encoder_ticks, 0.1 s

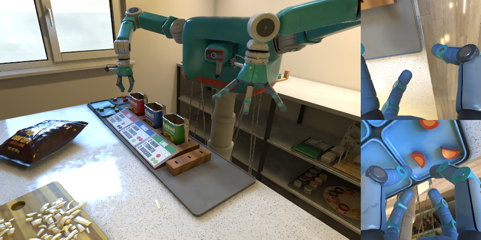R joints 45 101 -67 130 85 -64 -139, 298 -427 80, 0 1 -100, -100 -4 0, 33, tips 0 -24 123, 24 0 123, 0 23 123, -23 0 123. L joints 101 81 -97 120 -74 73 -102, 391 300 209, 2 -4 -100, -92 -39 0, 40, tips 0 26 123, 95 0 110, 0 -26 123, -96 0 109. Torso joints 550. Base. Camera 976 567 449, -68 -60 -42, -67 74 2
2563,3193,1287,3524,3019,1322,461,33,0,-24,123,24,0,123,0,23,123,-23,0,123,3202,2968,940,3416,1204,2881,886,40,0,26,123,95,0,110,0,-26,123,-96,0,109,550,0,0,2048

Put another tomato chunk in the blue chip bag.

2561,3188,1286,3515,3017,1324,457,33,0,-23,123,24,0,123,0,23,123,-23,0,123,3213,2971,943,3413,1216,2892,882,40,0,27,123,97,0,108,0,-27,123,-96,0,109,542,0,0,2048
